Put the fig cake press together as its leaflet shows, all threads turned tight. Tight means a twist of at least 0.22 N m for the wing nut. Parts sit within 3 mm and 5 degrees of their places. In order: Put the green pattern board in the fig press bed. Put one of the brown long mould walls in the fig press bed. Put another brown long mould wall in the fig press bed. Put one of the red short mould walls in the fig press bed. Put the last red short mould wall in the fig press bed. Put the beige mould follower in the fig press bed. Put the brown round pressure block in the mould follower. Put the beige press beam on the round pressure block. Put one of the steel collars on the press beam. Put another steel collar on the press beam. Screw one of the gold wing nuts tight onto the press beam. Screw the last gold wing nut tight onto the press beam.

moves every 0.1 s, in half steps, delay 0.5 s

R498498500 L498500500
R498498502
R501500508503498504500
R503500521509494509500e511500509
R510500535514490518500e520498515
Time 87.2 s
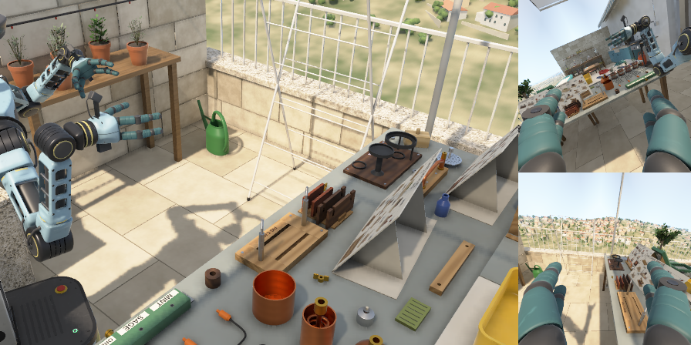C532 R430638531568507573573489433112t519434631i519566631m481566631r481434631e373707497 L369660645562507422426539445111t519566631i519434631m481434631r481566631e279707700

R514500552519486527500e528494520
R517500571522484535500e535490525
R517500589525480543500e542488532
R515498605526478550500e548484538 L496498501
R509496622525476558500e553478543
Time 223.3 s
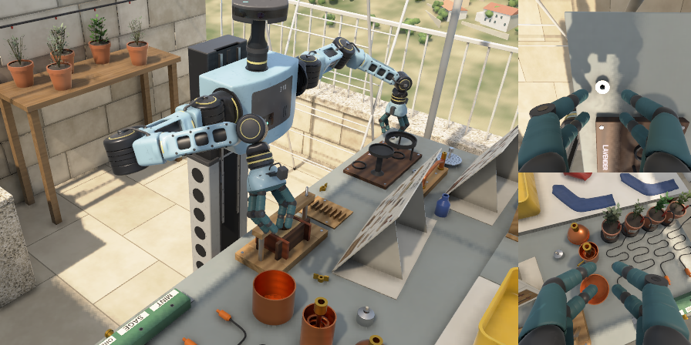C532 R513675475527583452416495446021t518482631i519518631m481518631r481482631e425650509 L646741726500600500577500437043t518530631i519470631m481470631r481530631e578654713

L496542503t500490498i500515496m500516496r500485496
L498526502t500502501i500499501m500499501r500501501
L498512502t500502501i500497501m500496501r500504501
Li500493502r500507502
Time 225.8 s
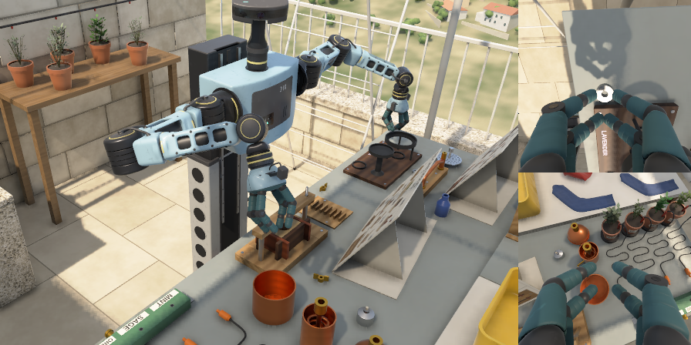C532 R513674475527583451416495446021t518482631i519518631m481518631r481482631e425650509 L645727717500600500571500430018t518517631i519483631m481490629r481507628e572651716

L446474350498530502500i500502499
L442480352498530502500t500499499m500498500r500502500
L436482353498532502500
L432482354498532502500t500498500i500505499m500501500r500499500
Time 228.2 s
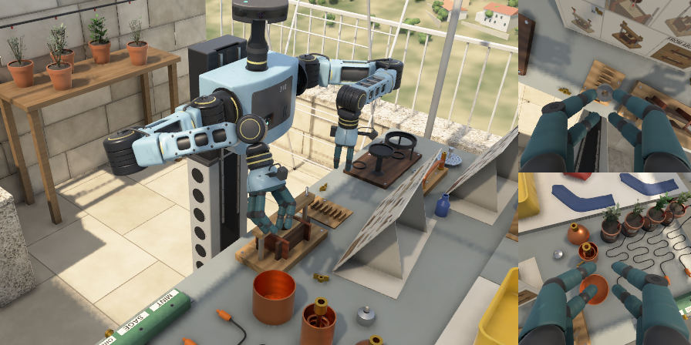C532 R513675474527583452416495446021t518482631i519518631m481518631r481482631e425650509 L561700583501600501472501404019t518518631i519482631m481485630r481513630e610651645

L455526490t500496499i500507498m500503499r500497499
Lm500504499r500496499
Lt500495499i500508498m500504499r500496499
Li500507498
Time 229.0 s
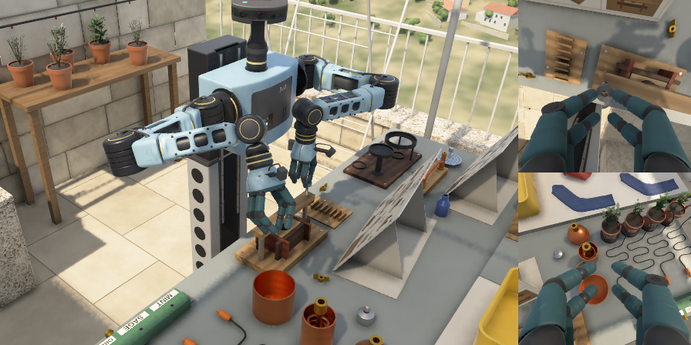C532 R513675475527583452416495445021t518482631i519518631m481518631r481482631e425650509 L537704570500600500459500409018t518517631i519483631m481488629r481510629e598651615

Lt500498500i500503499r500503501
Lm500498501
Lm500499500r500501500
Lt500498499
Li500503499
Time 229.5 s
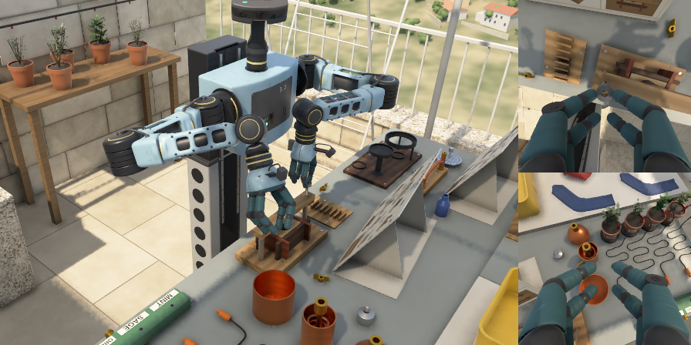C532 R513675474527583452416495446021t518482631i519518631m481518631r481482631e425650509 L536704570500600500459500409019t518518631i519482631m481486630r481512630e598651615

Lm500499500r500501500
L500502504
L499506506t500497499i500505498m500502499r500498499
L499510508t500495499i500508498m500505499r500495499
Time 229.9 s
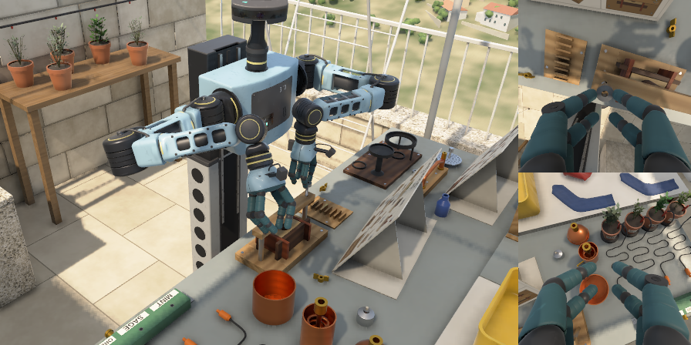C532 R513675474527583452416495445021t518482631i519518631m481518631r481482631e425650509 L536705570500600500459500409019t518518632i519482631m481484630r481514630e598651615

L499510506t500494498i500509497m500506498r500494498
L500512504i500509497
L500512504t500496499i500507498m500501500r500499500
Lt500497499i500506498m500498501r500502501
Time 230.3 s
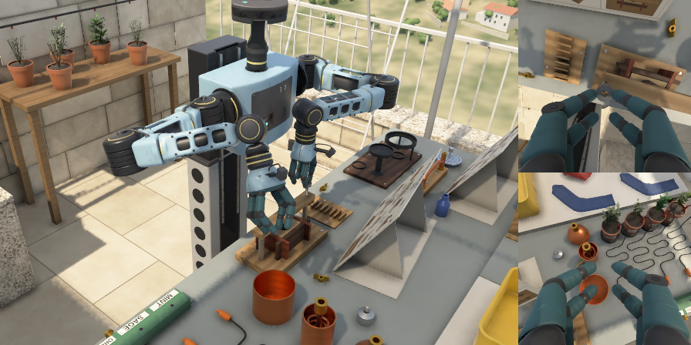C532 R513675474527583452416495445021t518482631i519518631m481518631r481482631e425650509 L536705570500600500459500409019t518518631i519482631m481484630r481515630e598651615

Lt500498499i500505498m500497501r500503501
Li500504499m500496501r500503501
Lt500498500i500503499r500503501
hold
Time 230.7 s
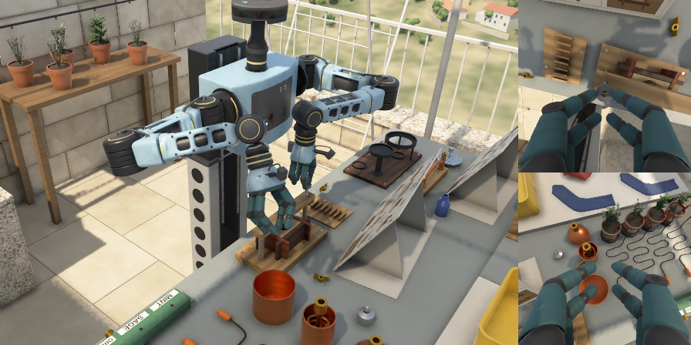C532 R513675474527583452416495445021t518482631i519518631m481518631r481482631e425650509 L536707570500600500459500409018t518517631i519483631m481489629r481509629e598652616

L500502502t500495499i500508498m500503499r500497499
L500514502i500507498r500497499
L500526502t500496499i500506499m500502500r500498500
L500532502t500497499i500504499m500499501r500501501
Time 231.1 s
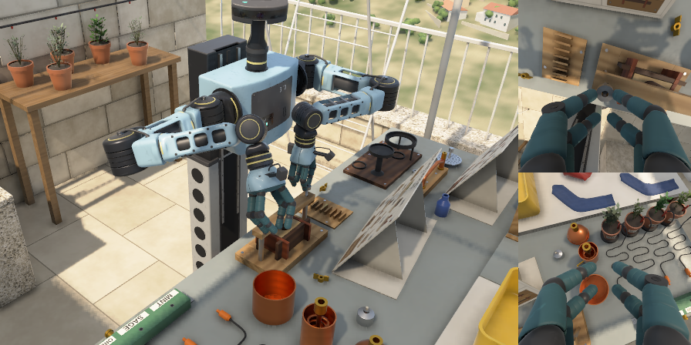C532 R513675474527583452416495445021t518482631i519518631m481518631r481482631e425650509 L536708571500600500459500409019t518518631i519483631m481486630r481512630e598652616

L500532504m500498501r500502501
Li500504499m500497501r500503501
L500510504t500498500i500503499
L500502502
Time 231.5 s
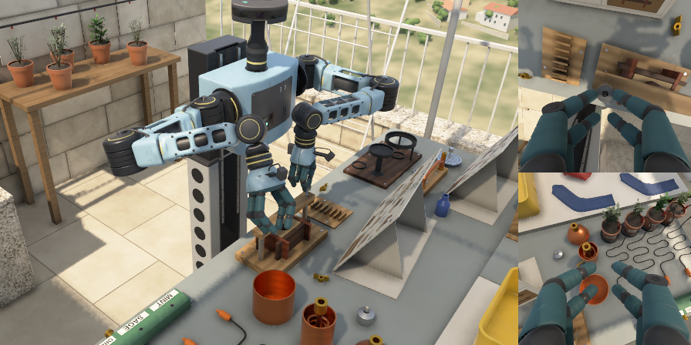C532 R513675474527583452416495446021t518482631i519518631m481518631r481482631e425650509 L536710570500600500459500409018t518517631i519483631m481488629r481511629e598653616

Li500502499m500498500r500502500
Lt500499499
L500500502
hold
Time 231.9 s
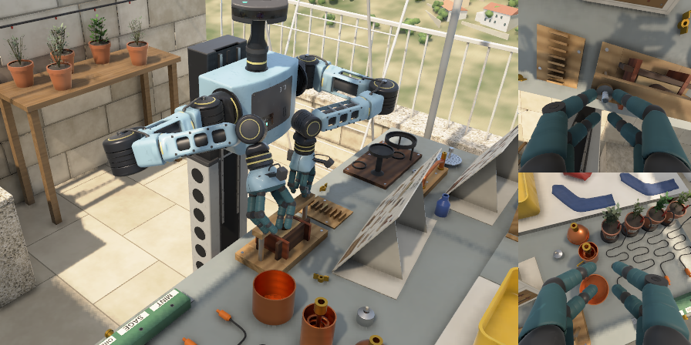C532 R513675474527583452416495445021t518482631i519518631m481518631r481482631e425650509 L536714571500600500459500409019t518517631i519482631m481485630r481513630e598655616

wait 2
Lt500499500i500502500
Li500501500
Lt500501500i500499500m500499500r500501500
Lt500503500i500497500m500497500r500503500
Lt500505500i500494500m500494500r500506500
Lt500506500i500494500r500508500
Lt500504500i500494500m500495501
Li500498500
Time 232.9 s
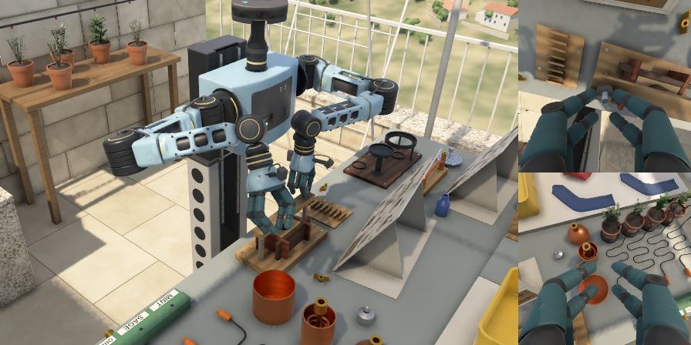C532 R513675474527583452416495445021t518482631i519518631m481518631r481482631e425650509 L536714570500600500459500409021t519518631i519481631m481483630r481515631e598655616

R501500504500502500500 L500496504
R510518515507512495500 L501472504i500501500m500499500
R525542527516528488500 L507442507498500500500
R541566543527550477500 L541428525493500495500
R550584553534568470500 L579430548485500490500
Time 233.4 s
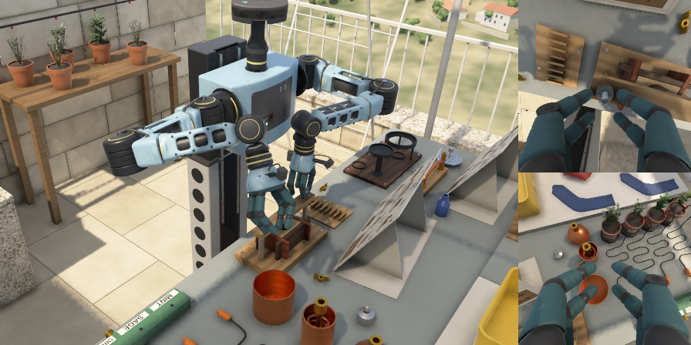C532 R513675474527583452416495445021t518482631i519518631m481518631r481482631e425650509 L536714570500600500459500409032t519524631i519475631m481477631r481522631e598655616

R553588559538582467500 L615446567481498488500
R553588559539588465500 L629460577481498490500
R550584555539592465500 L637470580485498492500
R546580550538592467500 L637474580
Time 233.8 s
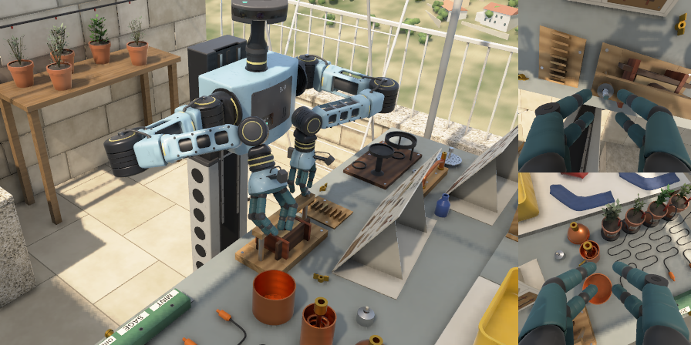C532 R516681478525585455409505459021t518482631i519518631m481518631r481482631e428650507 L538706572501600498459499409032t519524631i519476631m481476631r481523631e600652618

R544578548540594469500 L637478580497498494500
R544578548540594473500e559516477 L637480580501498492500
R544578548539596477500 L639482580500498488500
R544578548538596483500 L639480580498498482500
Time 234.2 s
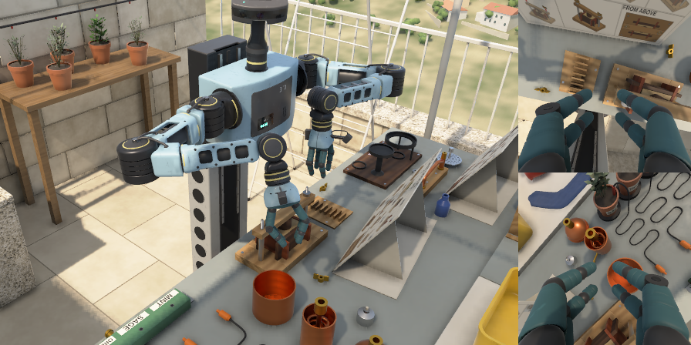C532 R525695487522590462403526504021t518482631i519518631m481518631r481482631e437652501 L557699581506599488460491409032t519524631i519476631m481476631r481524631e609648645

R546578550539596491500 L637480580496496471500
R548580550538596499500 L637482580497494461500
R550584553537596507500 L637484580498494453500
R552588553535592512500 L635486579500494450500
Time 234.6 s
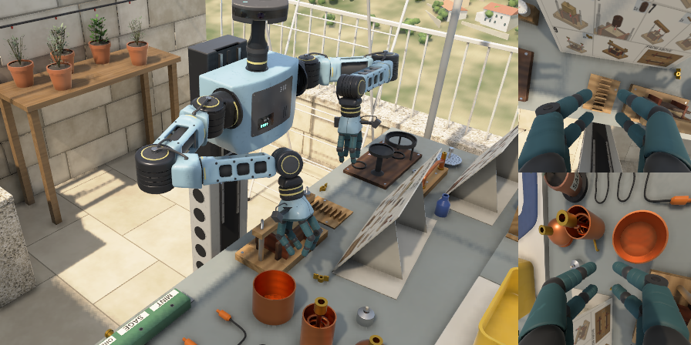C532 R534711496520594473433533567021t518482631i519518631m481518631r481482631e448655497 L584694596510598485460490409032t519524631i519476631m481476631r481524631e607649675

R546580548529576514500 L635488579502494456500
R537564539519556510500 L631494577502496464500
R521540525509534505500 L611506566501496474500
R508518513504516500500 L582518551500498482500
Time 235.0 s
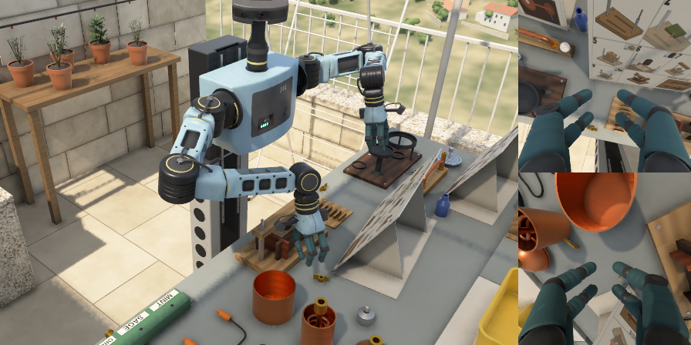C532 R541724504511598485477517596021t518482631i519518631m481518631r481482631e463661495 L605691608526595483461494408032t519524631i519476631m481476631r481524631e597650695

L546518532
L520510515
hold
hold
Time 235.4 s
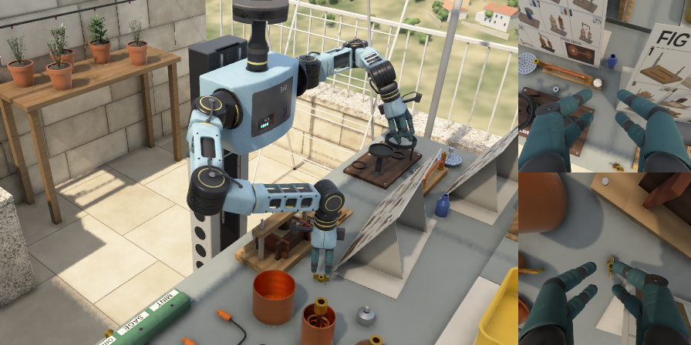C532 R549737512500600499520501598021t518482631i519518631m481518631r481482631e476669497 L629690621548586484463503407032t519524631i519476631m481476631r481524631e588651705

hold
hold
hold
hold
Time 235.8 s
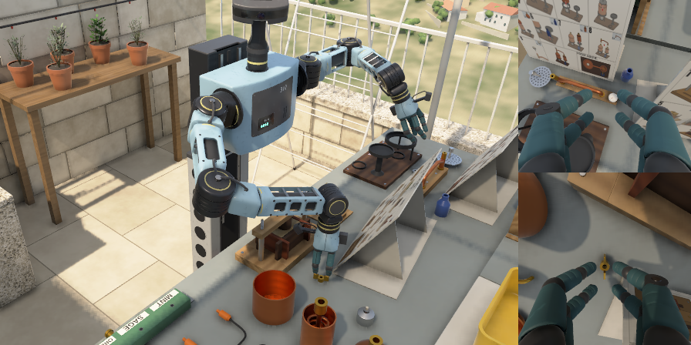C532 R550739513500600500524500597021t518482631i519518631m481518631r481482631e476669497 L638692626553583484464505407032t519524631i519476631m481476631r481524631e585651708

R496500498 L496498498
hold
hold
R498498500
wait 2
R498518502500502500500
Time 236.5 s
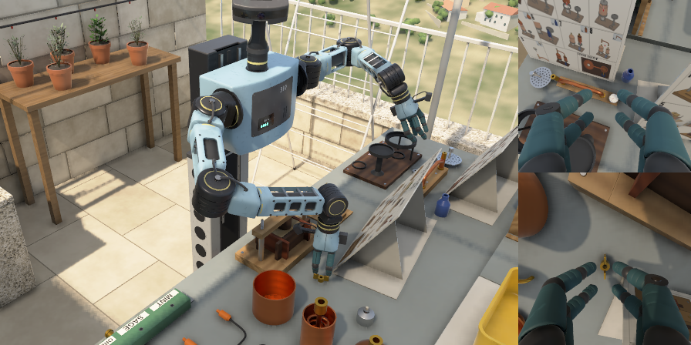C532 R549739513500600500524500597021t518482631i519518631m481518631r481482631e476669497 L638692626553583484464505407032t519524631i519476631m481476631r481524631e586651708

R498536504500506500500
R498548504
R498544502
R498530502
hold
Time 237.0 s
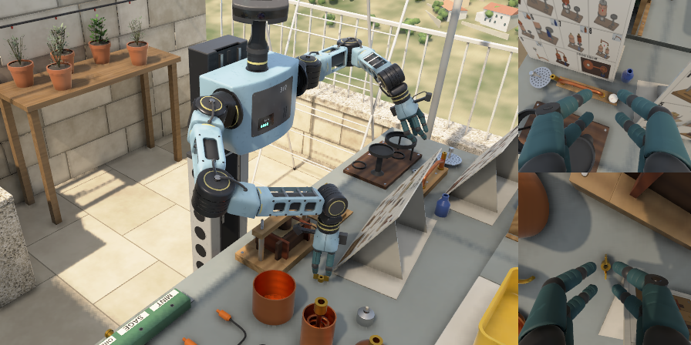C532 R549740513500600500524500597021t518482631i519518631m481518631r481482631e476669497 L638692626553583484464505407032t519524631i519476631m481476631r481524631e586651707

hold
hold
hold
Rt500505500i500494500m500494500r500505500 Lt500501500i500499500m500498500r500502501
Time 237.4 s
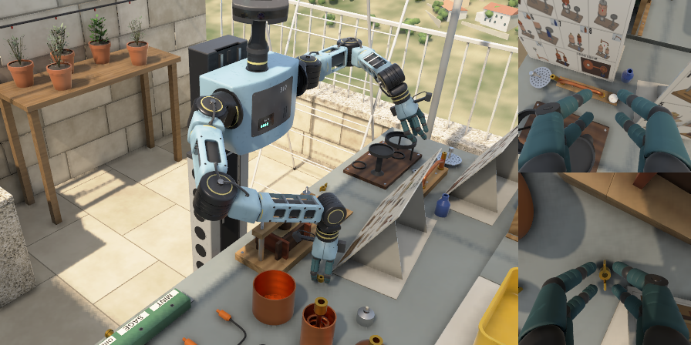C532 R549747513500600500526500597021t518482631i519518631m481518631r481482631e477672498 L638692626553583484464505407032t519524631i519476631m481476631r481524631e586651707

hold
Rt500505500i500494500m500494500r500506500 Lr500502500
Rt500505500i500494500m500494500r500506500 Lr500501500
Rt500505500i500494500m500494500r500505500
R498500500t500505500i500494500m500494500r500506500
Rt500505500i500494500m500494500r500506500
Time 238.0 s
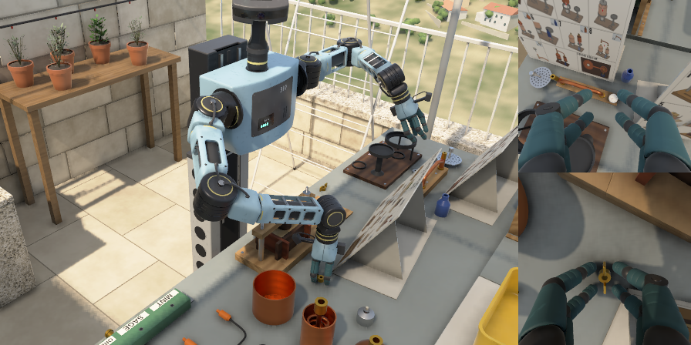C532 R549747513500600500526500597014t518485631i519515631m481515631r481484631e477673498 L638692626553583484464505407033t519525631i519475631m481475631r481525631e586651707

Rt500501499i500498499m500498499r500502499
Rt500511494i500482490m500482490r500518490
Rt500522486i500467476m500467476r500532477
Rt500528481i500460466m500459465r500540466
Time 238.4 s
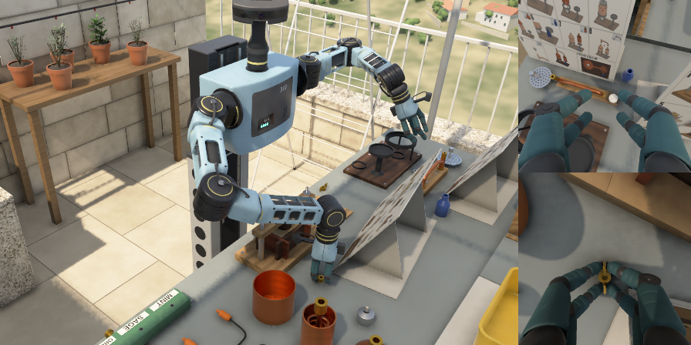C532 R549747513500600500526500597003t518490631i519510631m481509632r481490631e477672498 L638692626553583484464505407034t519525631i519475631m481474631r481525631e586651707

Rm500460466r500539467
R496482500r500538468 L501502508494492503500
R490452497 L510512517487474510500
R473422487t500526483 L519520529475452519500
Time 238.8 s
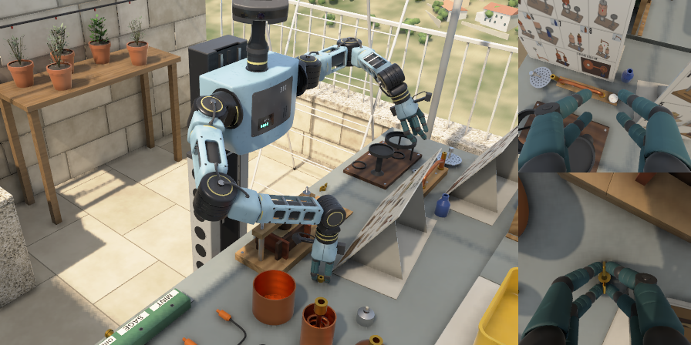C532 R549748513500600500526500597000t518492630i519507631m481507631r481492631e477673498 L638692626553583484464505407034t519525631i519475631m481474631r481525631e586651707

R447398471e440446482 L524528537467432526500
R423390456 L525530541462420530500
R408386448 L525530541462412531500
R400388443 L523526539464408532500
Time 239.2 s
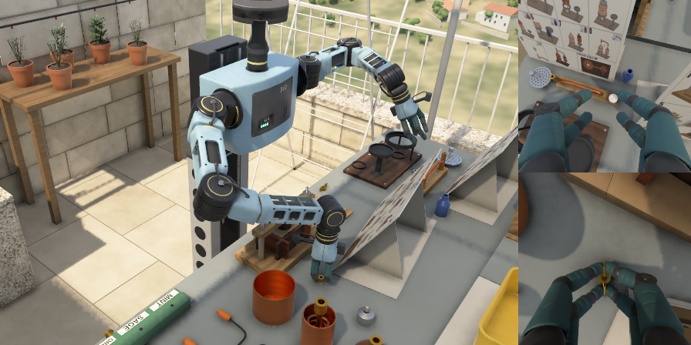C532 R549745513500600500526500596000t518493630i519506631m481506631r481493630e476671498 L638693627552584484469501405034t519525631i519475631m481474631r481525631e585651708

R397392441 L524526535466404532500
R395394440 L524526535468404530500
R395396440 L524526535470402529500
R393398440 L524524535474402527500
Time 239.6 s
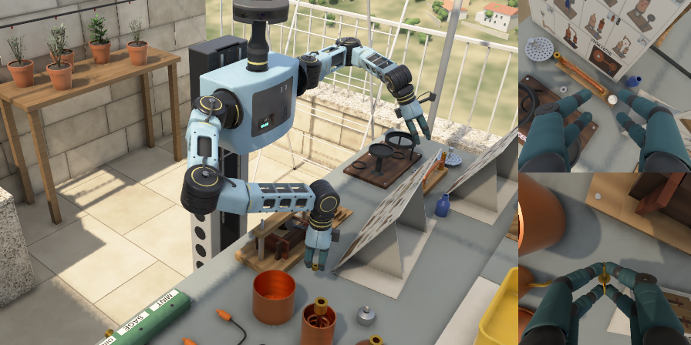C532 R540729507501600499526500596000t518493630i519506631m481506631r481493630e462662495 L642698633545589487508482402034t519525631i519475631m481474631r481525631e584651709

R393402440 L522524533478400528500
R400420445 L522524533480400528500
R417446453 L524526533485398526500
R441472468 L524526535487398525500
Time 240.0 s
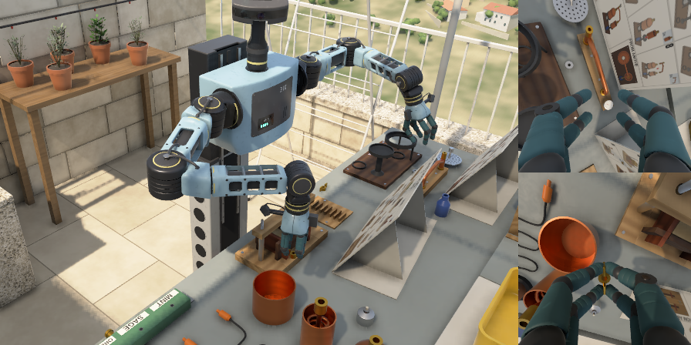C532 R523710497501600499526500596000t518493630i519506631m481506631r481493630e443654499 L647703639533594490563470429034t519525631i519475631m481474631r481525631e585651708

R468488482 L526528537491398525500
L527530540493398523500
R496498500 L529532542497400522500
Re500500498 L527532540499410520500e524500473
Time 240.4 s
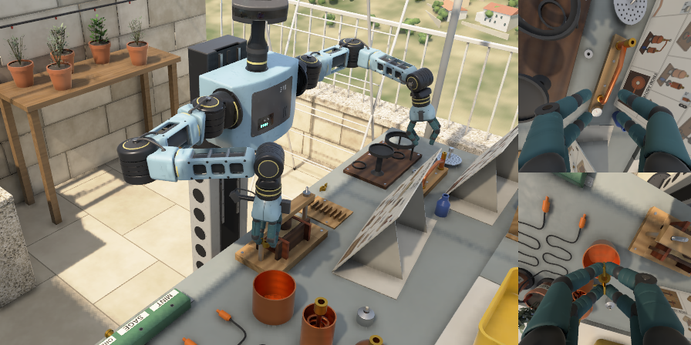C532 R505694487501600500526500597000t518493630i519506631m481506631r481493630e430651505 L651708645521597493596478483034t519525631i519475631m481474631r481525631e588652705

L524526535502428514500
L517516526503450508500
L506508515501474504500
L501502506
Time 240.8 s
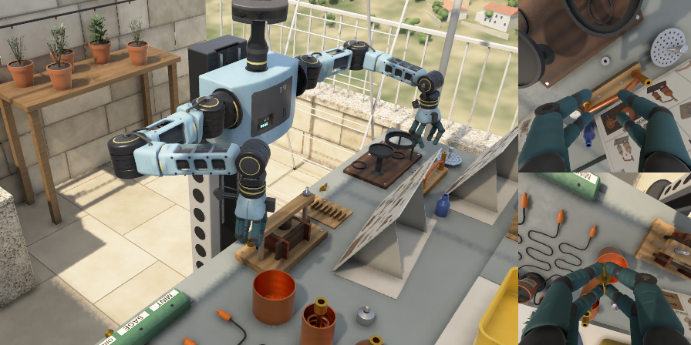C532 R499692484500600500526500597000t518493630i519506631m481506631r481493630e428650507 L655713652509600497590493544034t519525631i519475631m481474631r481525631e592653701

L498500502500498500500
hold
hold
L498524502
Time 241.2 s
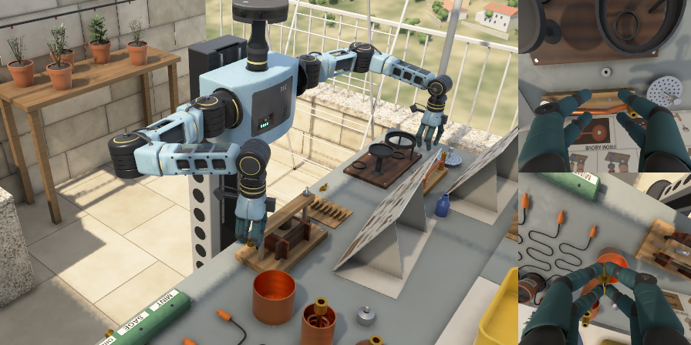C532 R499692484500600500526500597000t518493630i519506631m481506631r481493630e427650507 L659718657500600500565500576034t519525631i519475631m481474631r481525631e595653698

L498552502
L498584504
L497600506
L495594505
L496574503
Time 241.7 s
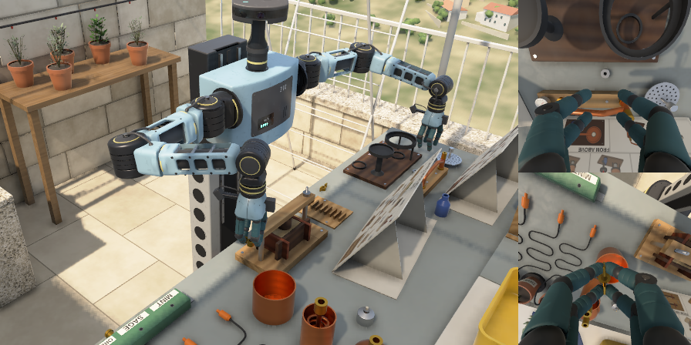C532 R499692484500600500526500597000t518493630i519506631m481506631r481493630e428650507 L659718658500600500563500578034t519525631i519475631m481474631r481525631e595653698

Rt500525484m500460466 L496542501
hold
L498504502
hold
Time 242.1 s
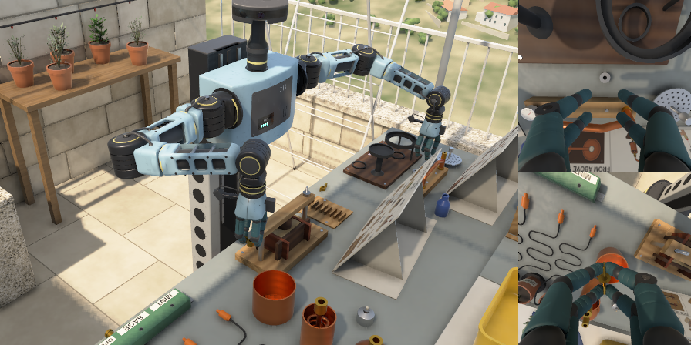C532 R499692484500600500526500597000t518493630i519506631m481506631r481493630e428650507 L659735658500600500563500578034t519525631i519475631m481474631r481525631e597656696

hold
hold
hold
L498500500
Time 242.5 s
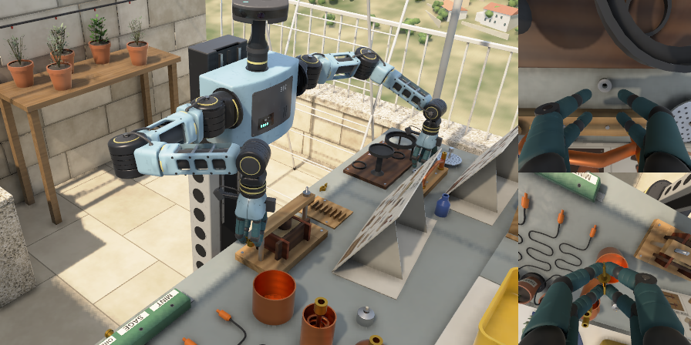C532 R499692484500600500526500597000t518493630i519506630m481506631r481493630e427650507 L659740658500600500563500578034t519525631i519475631m481474631r481525631e597657695

L498506500
L498510502
L500512502
L500512500
L498512500
L498512500
L498514500
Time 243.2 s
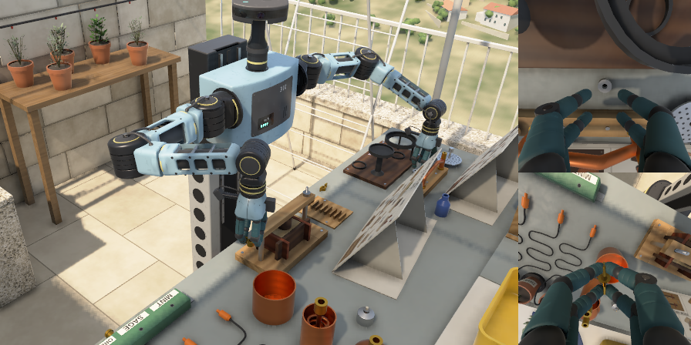C532 R499692484500600500526500597000t518493630i519506630m481506631r481493630e428650507 L659741658500600500563500578034t519525631i519475631m481474631r481525631e597657694

L498514500
L498514502
L500512502
L500512502
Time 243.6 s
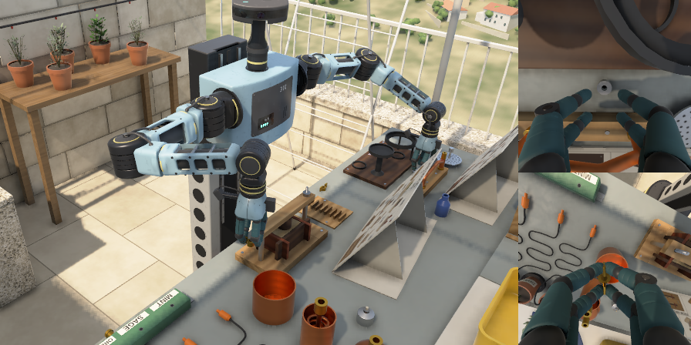C532 R499692484500600500526500597000t518493630i519506630m481506631r481493630e428650507 L659744658500600500563500578034t519525631i519475631m481474631r481525631e598658694

L498512500
L498514500
L498512500
hold
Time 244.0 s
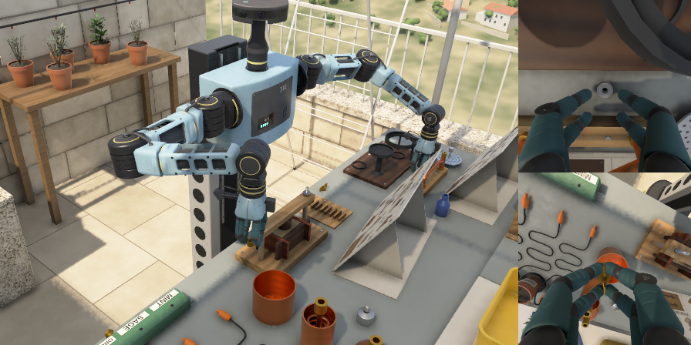C532 R499692484500600500526500597000t518493630i519506630m481506631r481493630e428650507 L659746658500600500563500578034t519525631i519475631m481474631r481525631e598659693

hold
Rm500460465 Lt500498500i500503500m500502500r500498500
Lt500495500i500505500m500505500r500495500
hold
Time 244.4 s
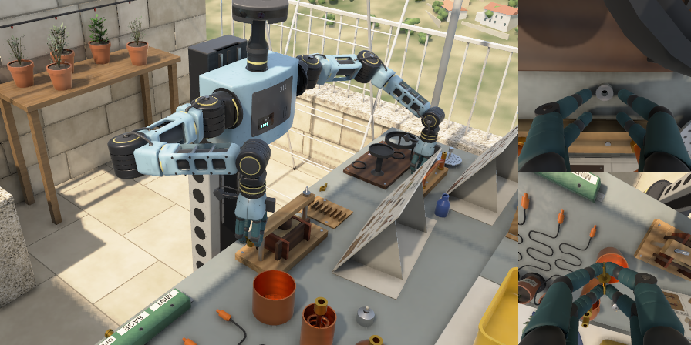C532 R499692484500600500526500597000t518493630i519506630m481506631r481493630e427650507 L659749658500600500563500578034t519525631i519475631m481474631r481525631e599659692

Lt500495500i500505500m500505500r500495500
Lt500495500i500505500m500505500r500495500
Lt500497499i500504499m500504499r500496499
Lt500485494i500523491m500522491r500478491
Lt500480491i500531485m500530485r500470485
